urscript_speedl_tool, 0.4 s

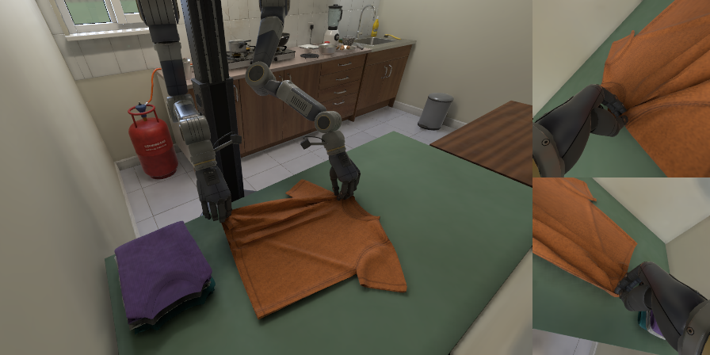R -130 494 483, -1 100 1, 44 1 -90, 0, tips 13 55 118, 21 56 125, 2 61 125, -12 53 122, -28 56 109. L 226 538 601, 0 100 -1, -45 1 89, 0, tips 16 -44 122, 21 -59 126, 5 -58 125, -12 -52 122, -28 -53 109. Base. Camera 1354, -1 61 79, 100 2 0

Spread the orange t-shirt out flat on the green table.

speedl(in_tool([0.000, 0.000, -0.006, 0.00, 0.00, 0.00]), a=5) # right
rq_move(255) # right
set_thumb([0.000, 0.000, 0.000]) # right
set_index([0.000, 0.000, 0.000]) # right
set_middle([0.000, 0.000, 0.000]) # right
set_ring([0.000, 0.000, 0.000]) # right
set_little([0.000, 0.000, 0.000]) # right
speedl(in_tool([-0.001, 0.001, -0.002, 0.00, 0.00, 0.00]), a=5) # left
rq_move(255) # left
set_thumb([0.000, 0.000, 0.000]) # left
set_index([0.000, 0.000, 0.000]) # left
set_middle([0.000, 0.000, 0.000]) # left
set_ring([0.000, 0.000, 0.000]) # left
set_little([0.000, 0.000, 0.000]) # left
set_base([0.000, 0.000, 0.000])
